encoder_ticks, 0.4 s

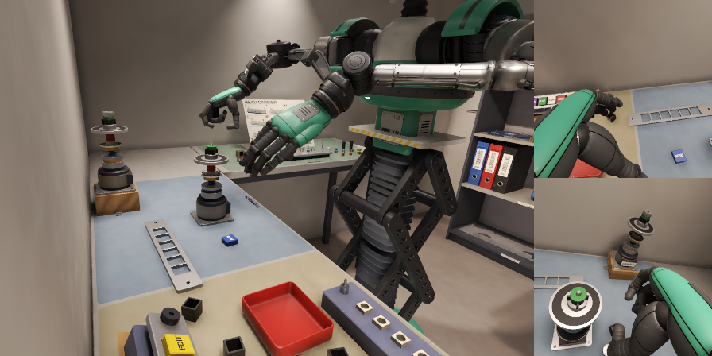R joints 88 71 -99 126 41 -65 100, 478 -227 244, 16 24 -96, 89 -45 3, 23, tips 16 19 107, 17 70 108, 6 43 74, -10 41 66, -22 39 59. L joints 69 62 -77 119 -137 54 -87, 506 135 252, 13 -46 -88, -97 -26 0, 96, tips 15 12 123, 21 -106 124, 4 -106 125, -13 -107 122, -28 -104 102. Torso joints 349. Base. Camera 798 660 408, -46 -83 -31, -88 47 5
3050,2860,927,3481,2513,1309,3189,23,16,19,107,17,70,108,6,43,74,-10,41,66,-22,39,59,2828,2757,1167,3406,491,2666,1053,96,15,12,123,21,-106,124,4,-106,125,-13,-107,122,-28,-104,102,349,0,0,2048

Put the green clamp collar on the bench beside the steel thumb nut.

3027,2692,963,3393,2507,1180,3380,19,17,22,107,17,72,108,6,44,74,-10,40,66,-21,39,59,2828,2757,1167,3408,490,2667,1054,96,15,12,123,21,-106,124,4,-106,125,-13,-107,122,-28,-104,102,349,0,0,2048
